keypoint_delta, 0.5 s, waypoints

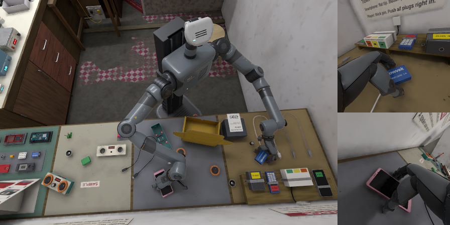R -63 1082 -46, 0 100 -2, -91 -1 -42, 93, tips 17 -8 124, 29 101 125, 6 102 124, -13 40 67. L 571 1079 116, -25 90 -36, -73 6 68, 71, tips 17 -3 124, 28 -90 125, 6 -91 124, -13 -40 67. Base. Camera 1097, -3 93 37, 100 3 0

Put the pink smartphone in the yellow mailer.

R499504499476499490528502514t500516500i498484500m500485500r500500500 L500502500520499481479502519t500485500i499516500m500516500r500500500 B500500500
